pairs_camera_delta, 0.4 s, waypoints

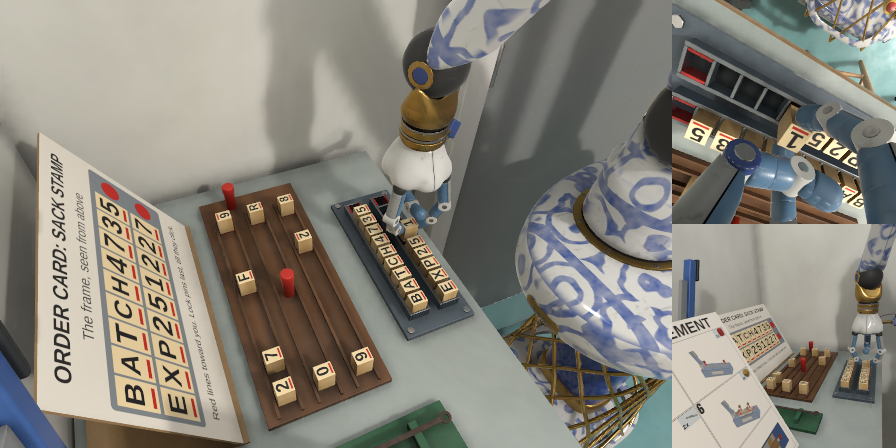R 105 -8 709, -2 67 74, 38 69 -62, 29, tips 0 29 102, 17 9 147, -17 9 147. Base. Camera 568, 1 -68 -73

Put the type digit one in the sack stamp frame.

position x=+0 y=+9 z=+8 rotation rx=+0.0 ry=-0.1 rz=+0.0 grip=-15 thumb thumb_x=+0 thumb_y=-1 thumb_z=+0 index index_x=-7 index_y=-1 index_z=-2 middle middle_x=+7 middle_y=-1 middle_z=-2 | base forward=+0 left=+0 turn_left=+0.0
